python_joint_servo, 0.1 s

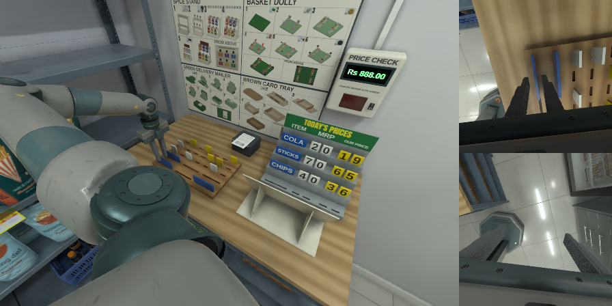R joints -15 130 20 118 -55 74 -145, 457 -390 351, 0 0 -100, 0 -100 0, 128. L joints 74 120 -98 99 -85 67 92, 168 776 79, -1 0 -100, 91 41 0, 27. Torso joints 765. Base. Head 57 41. Camera 98 73 639, 41 64 -65, 84 -54 0
right.servo_j([-0.260, 2.271, 0.349, 2.062, -0.953, 1.283, -2.525])
right.gripper.move(0.128)
left.servo_j([1.285, 2.089, -1.707, 1.730, -1.490, 1.173, 1.614])
left.gripper.move(0.027)
torso.move(0.765)
base.move(0.000, 0.000, 0.000)
head.move(1.000, 0.708)

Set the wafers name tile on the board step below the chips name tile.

left.servo_j([1.287, 2.081, -1.726, 1.725, -1.492, 1.155, 1.615])
